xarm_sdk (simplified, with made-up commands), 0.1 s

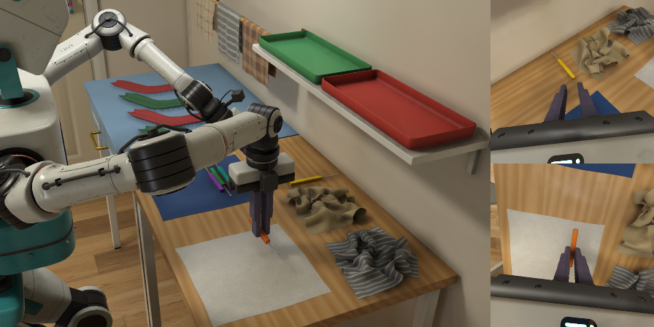R 507 -262 835, 0 0 -100, 100 0 0, 10. L 642 -19 833, 60 -37 -70, -53 -85 0, 25. Base. Camera 96 -1138 1554, 34 80 -50, 92 -39 0
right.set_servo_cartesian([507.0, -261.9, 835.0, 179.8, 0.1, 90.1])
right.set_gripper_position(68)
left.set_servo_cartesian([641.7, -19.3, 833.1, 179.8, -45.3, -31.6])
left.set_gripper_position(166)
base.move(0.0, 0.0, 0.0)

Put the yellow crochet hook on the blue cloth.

right.set_servo_cartesian([506.9, -262.4, 834.7, 179.8, 0.1, 90.0])
right.set_gripper_position(48)
left.set_servo_cartesian([660.1, -29.5, 833.1, 179.8, -45.3, -23.6])
left.set_gripper_position(186)
base.move(-0.1, 0.0, 0.0)
